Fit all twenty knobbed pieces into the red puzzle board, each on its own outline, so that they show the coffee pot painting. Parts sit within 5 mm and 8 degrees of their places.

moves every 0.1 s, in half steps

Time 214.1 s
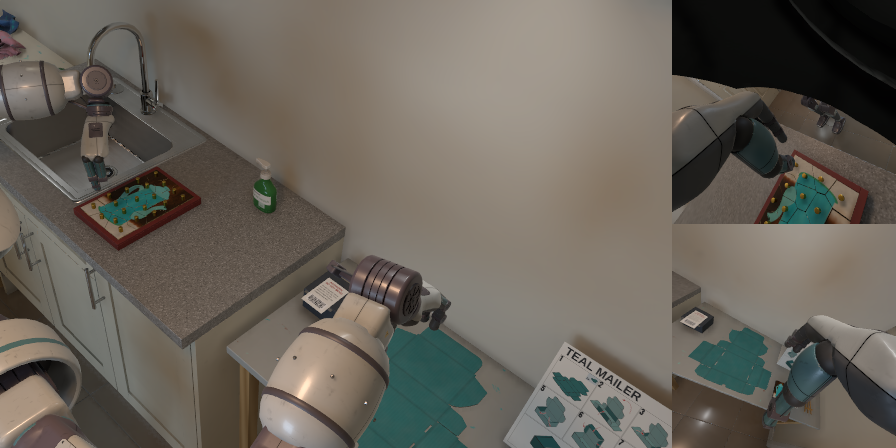C542 R548733437500600500572499569119t521486652i530630654m506630655e470717328 L368795606499600499480501598014t521467653i523418655m509446593e266746594

hold
hold
hold
hold
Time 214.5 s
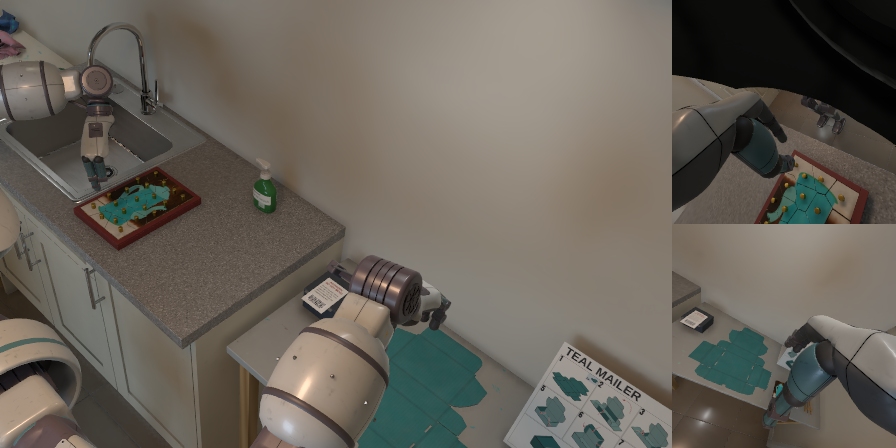C542 R548733437500600500572499569119t521486652i530630654m506630655e470717328 L368795606499600499480501598014t521467653i523418655m509446593e266746594

done
